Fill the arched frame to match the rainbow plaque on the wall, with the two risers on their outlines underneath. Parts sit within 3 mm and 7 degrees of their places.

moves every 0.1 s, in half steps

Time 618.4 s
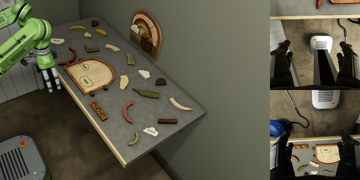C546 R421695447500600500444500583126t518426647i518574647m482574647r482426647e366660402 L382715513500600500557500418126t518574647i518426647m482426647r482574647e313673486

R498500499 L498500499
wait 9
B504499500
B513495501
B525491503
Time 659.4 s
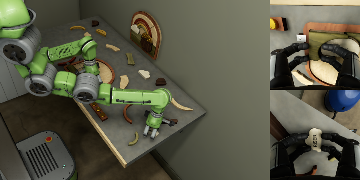C546 R544747419500600500460500408029t519476631i518522630m482522631r482482631e467677418 L465742485510599487439516577029t518524630i518479630m482478630r482523631e386704496

Rt499508496i500488495m500489496r500511495
Rt500508496i500490496m500490497r500510496 L498500499
Rt500507496i500491496m500492497r500508496 L498502499
Rt500508496i500490496m500490497r500509496 L496502499
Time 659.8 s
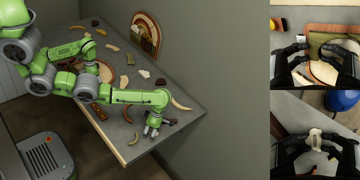C546 R544747419500600500460500408030t519476631i518522631m482522631r482482631e467677418 L465743484510599487439516577029t518524630i518479630m482478630r482523631e386705496

Ri500489495m500489496r500510495 L494500498
Rt500509496i500488495r500511495
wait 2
Rt499508496i500489495m500490496r500510495
R497496501i500488495m500489496r500511495
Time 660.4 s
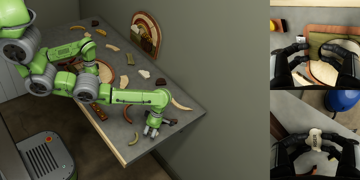C546 R544747419500600500460500408029t519476631i518522631m482522631r482482631e467677418 L465743484510599487439516577029t518524630i518479630m482478630r482523631e385705496

R497488501
R497480501t500506496i500491496m500492497r500508496 Lt500497499i500505498m500506497r500493497
R496474499 Lt500499500i500501500m500501500r500499500
R495472502r500507497 Lt500501500i500499500m500499500r500501500
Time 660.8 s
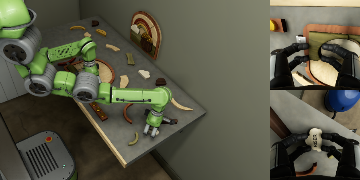C546 R544745419500600500460500408030t519476631i518522631m482522631r482482631e467676418 L465743484510599487439516577029t518524630i518479630m482478630r482523631e385705496

R488476511 Lt500502500i500498500m500498500r500502500
R476476526500504500500 Lt500503500i500497500m500497500r500503500
R457474544500506500500 L500498500
R439474565500508500500 L500494500504500501500i500497500m500498500r500501500
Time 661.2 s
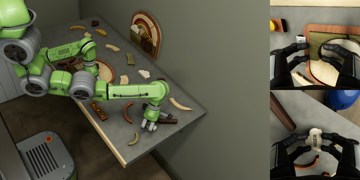C546 R539739424500600500458500409029t519477630i518522631m482522631r482482631e462676420 L465743484510599487439516577034t518526630i518476630m482475630r482526631e385705496

R421484587500512500500t499507497i500489495m500490496r500509496 L497486501510500508500
R410494600499514502500i500488494m500489495r500510495 L495478502515498512500t500503500i500495500m500496500r500503500
R405500602501514503500 L494472511517494512500i500495500m500495500r500504500
R405500602502514501500t500508496 L487476525513490511500m500496500
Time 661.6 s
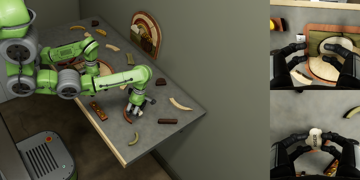C546 R524737442501600499451500413030t519476631i518522631m482522631r482482631e446680426 L465740485504600495437506577039t518528630i518473630m482473630r482527631e390702494

R404500604502514501500 L476486549506480506500
R404500604501514503500 L465496575501470503500
R404500604499514502500 L455500599500462500500t500501501
R406498605499514502500 L449500614500456500500
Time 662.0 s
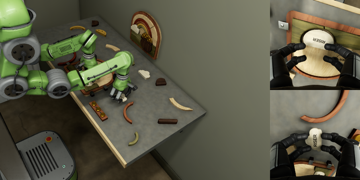C546 R502737466501600499441500419030t519476631i518522631m482522631r482482631e434684429 L458737501500600499422501562043t518529630i518470630m482470631r482530631e385702498

R406498605501514503500e473504516 L448498617502452501500
R406500605502514501500e478502520 L447500615502452501500
R407502603502514501500 L447500615502454501500
R405502602502514501500 L447500615502454501500
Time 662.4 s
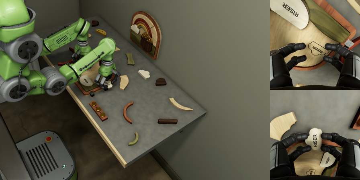C546 R482737489501600499433500426030t519476631i518522631m482522631r482482631e429685433 L447737526501600499405501531044t518530631i518470630m482470631r482530631e378703504

R406498605502516501500 L448500617502452501500
R407500603501516503500 L448500617502452501500
R406500605501514503500 L448498617502454501500
R411502598504512501500 L448498617501454503500
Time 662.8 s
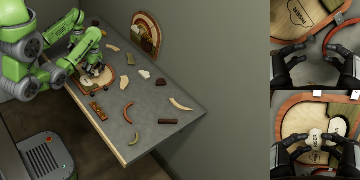C546 R464737508501600499426500433029t519476631i518522631m482522631r482482631e428686443 L437737548501600499400501501044t518530631i518470630m482470631r482530631e376703511

R421506585504512501500 L448498617501454503500
R436514567502510501500 L449500609502456501500
R456520546502506501500 L456498595502462501500
R476520526 L468496573502470501500
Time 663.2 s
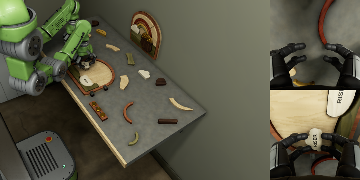C546 R448740526501600499421500439029t519476631i518522631m482522631r482482631e425686453 L425738575500600499406500465044t518530631i518470630m482470631r482530631e377702521

R490510509 L479496548504478501500
R498502499t499506497i501490495m501492497r501507496 L487498525502488501500
Ri501491495m501492497r501507496 L493498508502496501500
Ri501491495m501492497r501507496 L498496499
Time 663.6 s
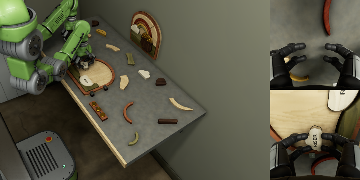C546 R447742527500600500421500439030t519476631i518522631m482522631r482482631e425687454 L422738583500600500411500455044t518530631i518470630m482470631r482530631e378701525

Ri501491495m501492497r501507496
R499498497500502500500
hold
hold
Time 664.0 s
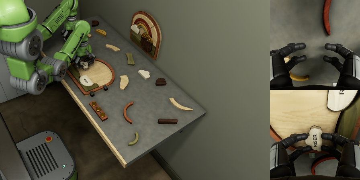C546 R447741527500600500420500440031t518476631i518522631m482523632r482483631e425687454 L422737583500600500411500455044t518530631i518470630m482470631r482530631e378701525

hold
hold
R502498494 L501496496
L502496494
R501500496
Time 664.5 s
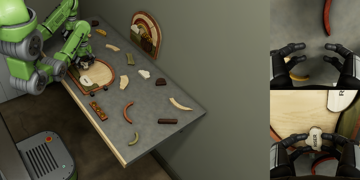C546 R447741527500600500420500440031t518476631i518522631m482523632r482483631e425687453 L422737582500600500411500455044t518530631i518470630m482470631r482530631e378701525

hold
hold
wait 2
R498502499500502500500
R500506500
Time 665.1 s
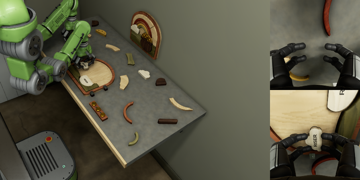C546 R447742527500600500420500440031t518476631i518522631m482523632r482483631e425687453 L422737582500600500411500455044t518530631i518470630m482470631r482530631e378701525

R500508500500502500500
R499510497
R499510497
R499506496i501490495m501491496r501506497
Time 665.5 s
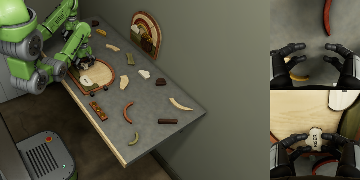C546 R447744528500600500419500441031t518476631i518522631m482523632r482483631e425688454 L422737582500600500411500455044t518530631i518470630m482470631r482530631e378701525

hold
Ri501489495m501490496r501508497
Ri501491496m501492497r501506498
R501500498t500506497i501492496m501492497r501506498
Rt500503499i500496498m500496499r500503499 L495498509
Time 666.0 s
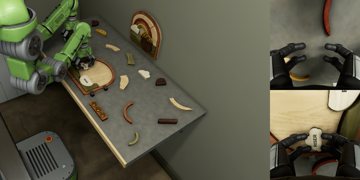C546 R447744527500600500419500441031t518475631i518522630m482522631r482482631e425688454 L422737582500600500411500455044t518530631i518470630m482470631r482530631e378701525

Rt500499500i500501500m500500501r500499500 L486498527
Rm500501500 L480500540
Rt500498500i500502500m500502500r500498500 L478502543
Rt500497500i500503500m500503500r500497500 L483502530
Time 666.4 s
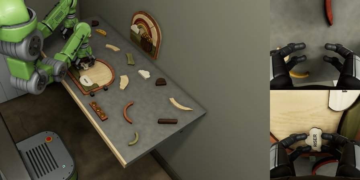C546 R447744527500600500419500441032t518474631i518523630m482523631r482481631e425688454 L419738590500600500411500455044t518530631i518470630m482470631r482530631e378700530

R499496497t500496500i500504500m500505500r500496500
R499492497t500498500i500503500m500503500r500495500
R499488496t500501500r500494500 L499496496
R499482496m500500499
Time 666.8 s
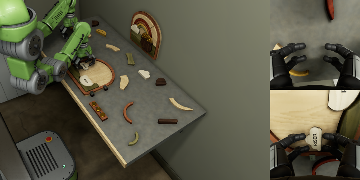C546 R447743527500600500419500441039t518472631i518526631m482527632r482476631e425688454 L418738592500600500411500455044t518530631i518470630m482470631r482530631e378699530

R501478498
R506472500500502500500
R518466502500506500500
R542466506500514500500t500495500i500506501m500506501r500494500
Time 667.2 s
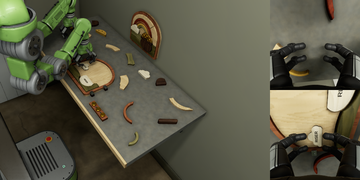C546 R449737528500600500418500443037t518473631i518526631m482526631r482474631e426685455 L418738592500600500411500455044t518530631i518470630m482470631r482530631e378699530

R566470511500524500500t500491505i500512508m500512508r500488507
R594480516500534500500t500487512i500517515m500517515r500483515
R618492520500542500500t500487515i500513514
R615498521500542500500t500492510i500508508m500508508r500492508 L501498498
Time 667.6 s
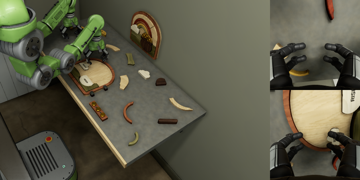C546 R468733532500600499407499464067t518460642i518543644m482543644r482457644e436680463 L418738592500600500411500455044t518530631i518470630m482470631r482530631e378699530

R600498518503536499500i500502503m500502503r500498503
R572498513503526499500t500498501
R547500506501516498500t500499500
R523500502501508498500t500498499
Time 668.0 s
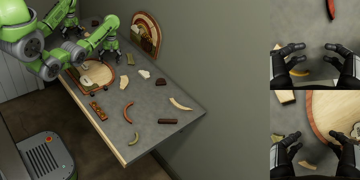C546 R485734535499600499401499483074t518456647i518545647m482545646r482455647e446675469 L418738592500600500411500455044t518530631i518470630m482470631r482530631e378699530

Rt500499500
hold
hold
hold
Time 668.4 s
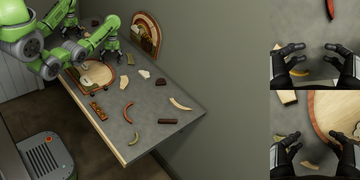C546 R486734535500600500401500485075t518455647i518545647m482545646r482455647e446675469 L418738592500600500411500455044t518530631i518470630m482470631r482530631e378699530

B504500500
B514500500
B526499500
B535499500
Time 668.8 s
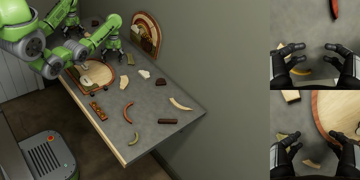C546 R489733538500600500401500485075t518455647i518545647m482545646r482455647e451675473 L421737594500600500411501455044t518530631i518470630m482470631r482530631e383699534

B541499501
R506504500 B543499501
B541498500
B534498500
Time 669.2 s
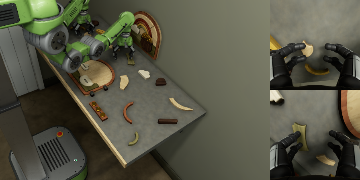C546 R506735549499600499401499485075t518455647i518545647m482545646r482455647e465675483 L438738606499600500411499455044t518530631i518470630m482470631r482530631e397699544

B525499500
B512500500
hold
hold
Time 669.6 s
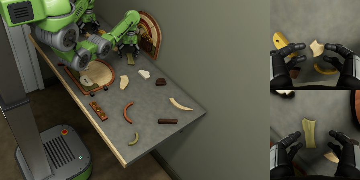C546 R512734553499600500401499485075t518455647i518545647m482545646r482455647e471676486 L443738610500600500411500455044t518530631i518470630m482470631r482530631e402700547

hold
hold
hold
hold
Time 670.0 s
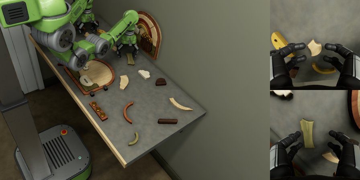C546 R510734552500600500401500484075t518455647i518545647m482545646r482455647e471675486 L442738609500600500411500455044t518530631i518470630m482470631r482530631e403699547

hold
hold
hold
hold
